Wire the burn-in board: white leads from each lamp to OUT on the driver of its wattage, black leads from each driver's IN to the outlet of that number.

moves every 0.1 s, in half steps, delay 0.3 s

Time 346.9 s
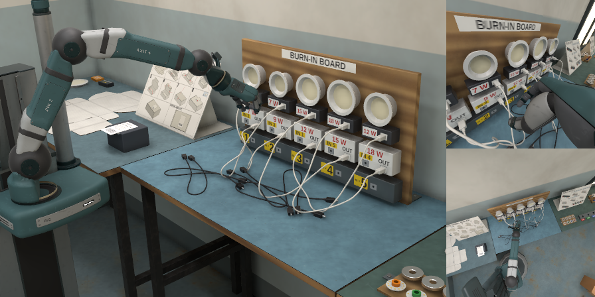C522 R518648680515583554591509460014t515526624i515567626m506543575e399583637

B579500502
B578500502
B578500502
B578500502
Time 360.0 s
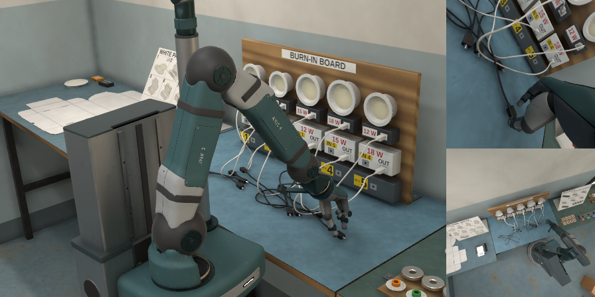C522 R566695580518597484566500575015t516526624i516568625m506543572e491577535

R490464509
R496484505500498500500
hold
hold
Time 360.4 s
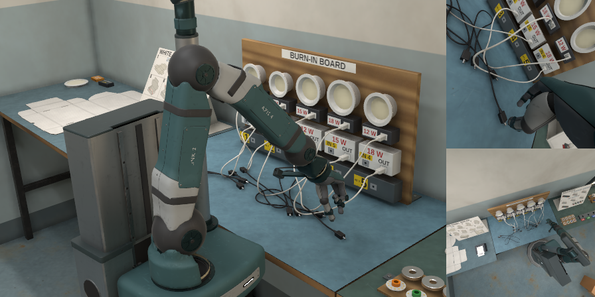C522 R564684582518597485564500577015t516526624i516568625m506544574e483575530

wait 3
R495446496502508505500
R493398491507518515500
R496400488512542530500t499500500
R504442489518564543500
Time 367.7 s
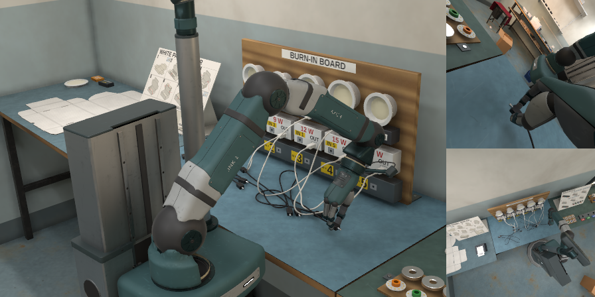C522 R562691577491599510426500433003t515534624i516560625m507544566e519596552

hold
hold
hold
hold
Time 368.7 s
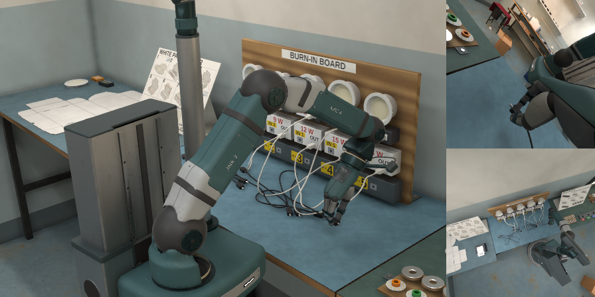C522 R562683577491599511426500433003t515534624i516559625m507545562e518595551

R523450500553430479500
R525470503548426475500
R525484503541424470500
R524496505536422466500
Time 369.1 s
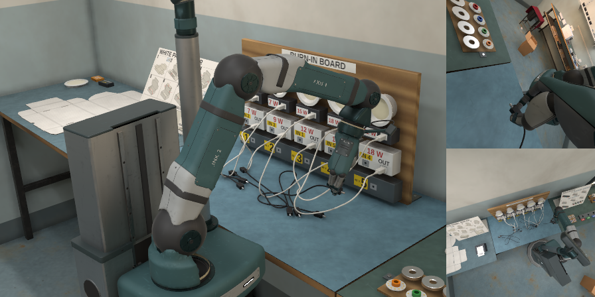C522 R563664577491592538454530417003t515534624i516559625m507545562e504583542

R524506505528420464500
R525518507522418459500
R525528507516420457500
R524538509508420454500
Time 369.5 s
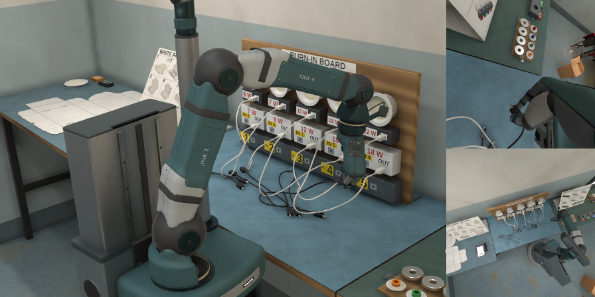C522 R568661578482581556510558419003t515534624i516559625m507545562e495578535

R523546508503420452500
R523556508497422450500
R520566510492424448500
R519578511486426446500
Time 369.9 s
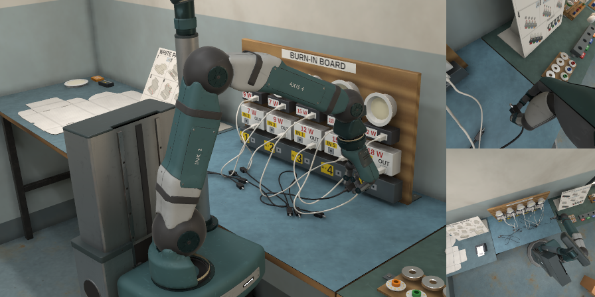C522 R573668580475582551567553448003t515534624i516559625m507545562e490577531

R515584510483430447500
R510582508484446456500
R507576505488464468500
R503566503494482483500
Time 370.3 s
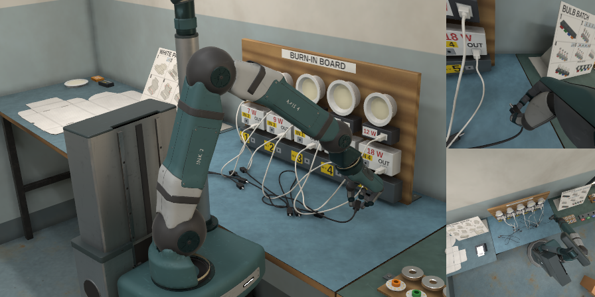C522 R578682581484593533598519492003t515534624i516559625m507545562e491577532

R502552501
R500530500
hold
hold
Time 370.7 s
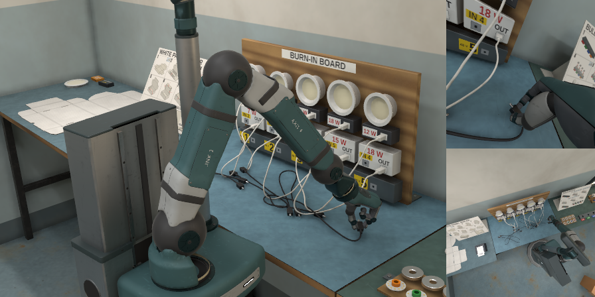C522 R580696582496597523599501514003t516533624i516559625m507545562e499580536

hold
hold
R499502497513516499500t501517494i502485495
R500504496529532498500t501514496i502488496
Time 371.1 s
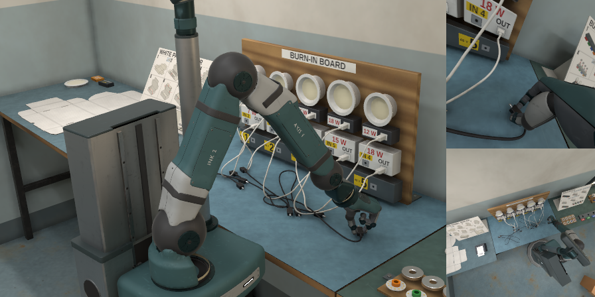C522 R580699582496597523599501514003t516534624i516559625m507545562e502581537

R498506495537538499500t501512497i502490497
R500508496539538498500t500510497i501490497
R500506496541536494500t500509497i501491497
R501508496541534492500t500508498i501492498
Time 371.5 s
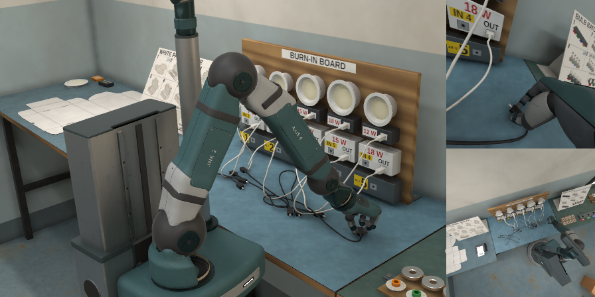C522 R580699582501593536600499500003t516534624i516560625m507545562e502581537

R503508497545530489500
R506510496545528487500t500507498i501493498
R510510497547524483500
R513512499546522481500m500500501
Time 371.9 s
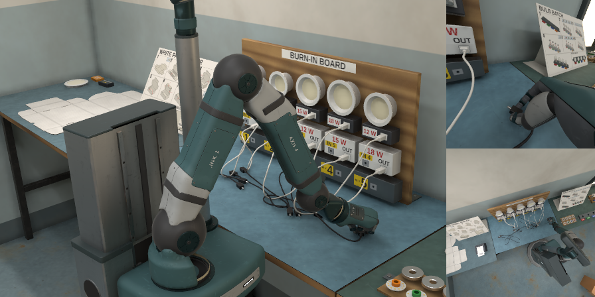C522 R580699582514582556597499478004t516534624i516560625m507545562e504582538

R517512500546518479500t499507498
R517510500544514478500
R513508500531508486500
hold
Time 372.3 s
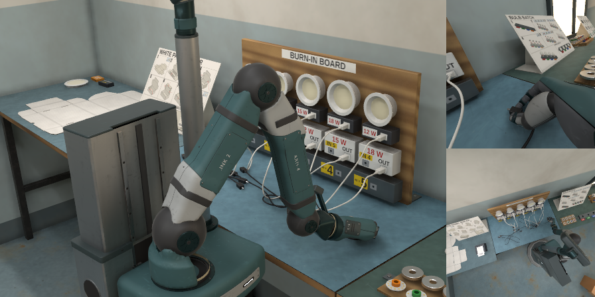C522 R583700582533558575592499460004t516533624i516560625m507545562e514589542

hold
R501500498501500498500t499504499i501496499m500500502
Rm500499503
Rm500499503
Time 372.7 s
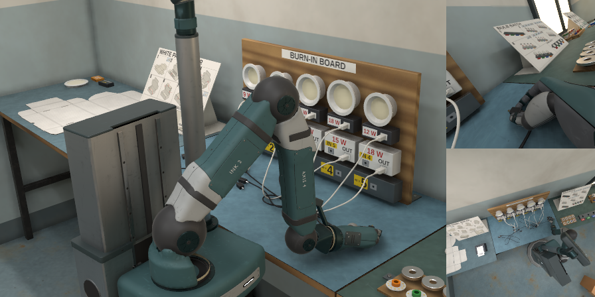C522 R586700583543537582589499454004t516533624i516560625m507545563e524597546

Ri500496499m500499503
Rt499506498i501495498
Rt499508498i501492498m500501500
R498496499t499509498m500501498
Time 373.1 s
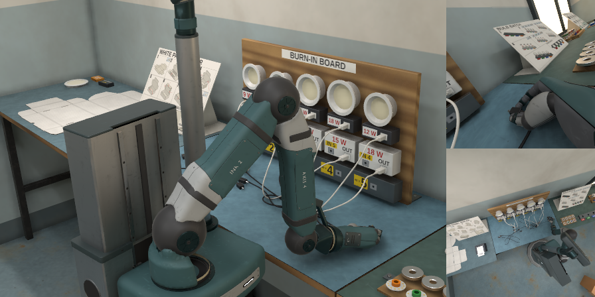C522 R586700582543536582589499454004t516533625i516560625m507544566e524597546

R491476495i501492498m500500497
R485454488m500500497
R480440484500502500500
R481442487
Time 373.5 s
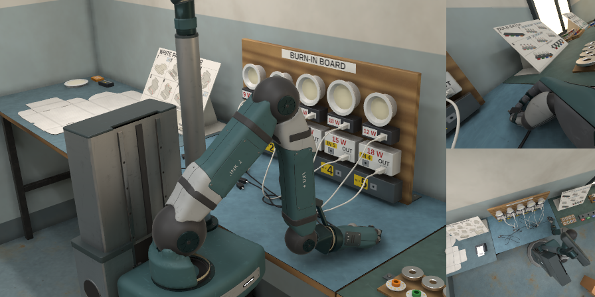C522 R586700582543537582589499454004t516533625i516560626m507544566e524597546

R488464493
R494486498
hold
hold
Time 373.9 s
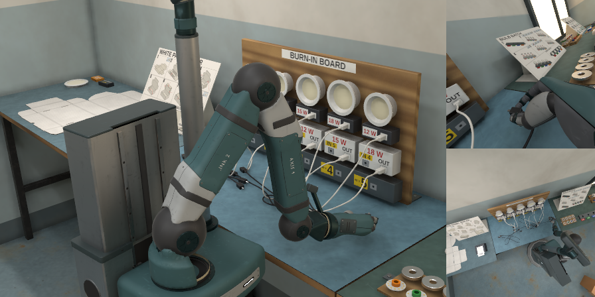C522 R582688579544537582588499453004t515533625i516560626m507544564e514588541

hold
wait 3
R506492500501500503500
R538456501504506512500
R570414500506510524500
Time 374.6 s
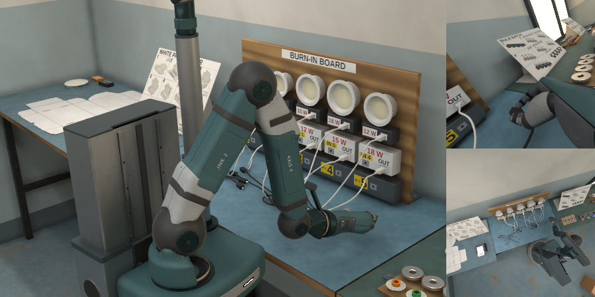C522 R582688579544537582588499453004t515533625i516560626m507544564e512587540

R588388498508514531500t501510497i501491497m500501499
R592384498510516531500t501512496i501489496
R592386498508516531500t501513496i502488496
R591386497508516531500t501515495i502486495
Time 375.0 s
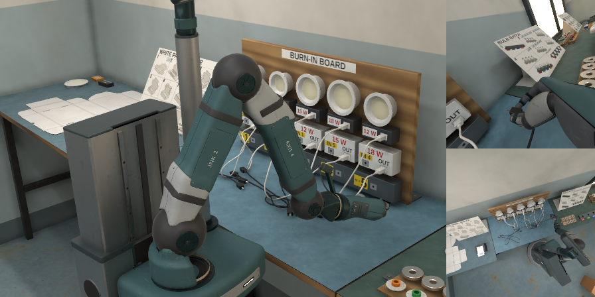C522 R589680580544538581586507450004t515533625i516560626m507544564e504582536

R591386495508516531500t502517494i503485494
R585394495507516528500t502519493i503483493
R555432497504510518500
R521474495
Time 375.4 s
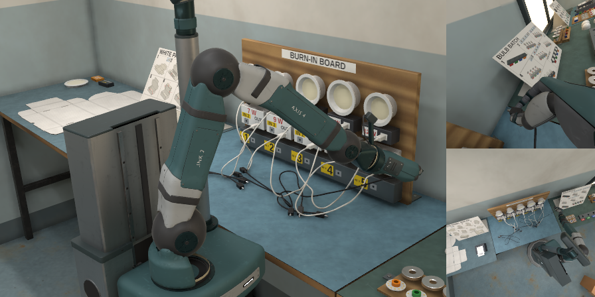C522 R608656580544542579576529442004t515533625i516559625m507545563e494577531

hold
hold
hold
hold
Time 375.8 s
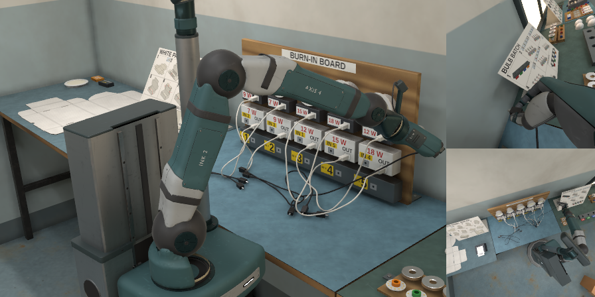C522 R619642580543546578567541438003t515534624i516559625m507545563e496578531

hold
B497500500
B489500500
B476500500
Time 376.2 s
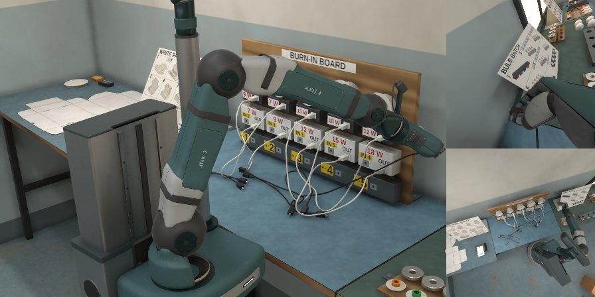C522 R619642580544546577567541438003t515534624i516559625m507545563e496578531

R497498503 B463500500
B452500500
B443500500
B437500500
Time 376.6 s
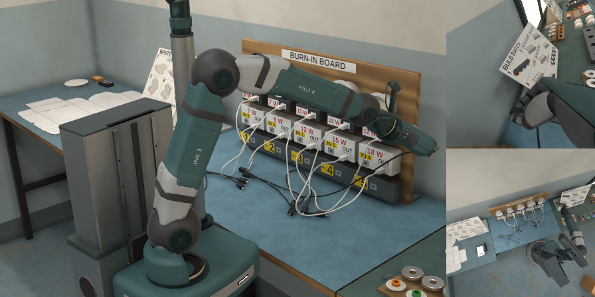C522 R615642584544546578567541438003t515534624i516559625m507545563e493578534

B433500500
B433500500
B435500500
B440500500
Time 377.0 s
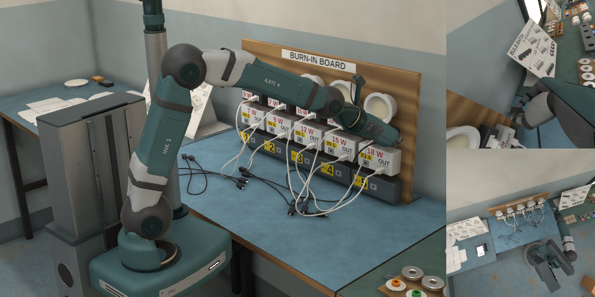C522 R598642601544546578567541438003t515534624i516559625m507545563e477578549

B446500500
B456500500
B468500500
B482500500
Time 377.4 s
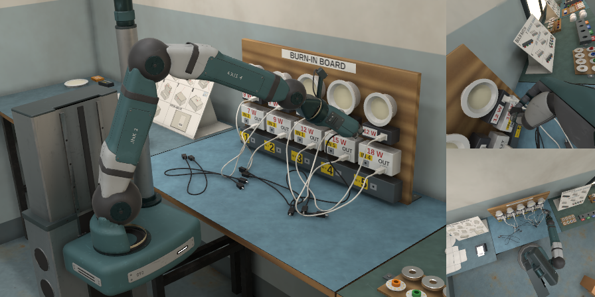C522 R579642619544546577567541438003t515534624i516559625m507545563e458578567

hold
hold
hold
hold
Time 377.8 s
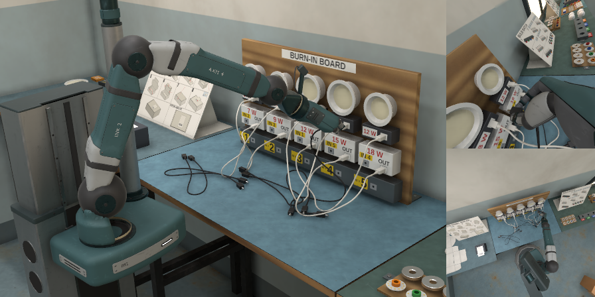C522 R570642626544546577567541438003t515534624i516559625m507545563e447578577

hold
hold
R536518501504506512500
R567540503507514522500
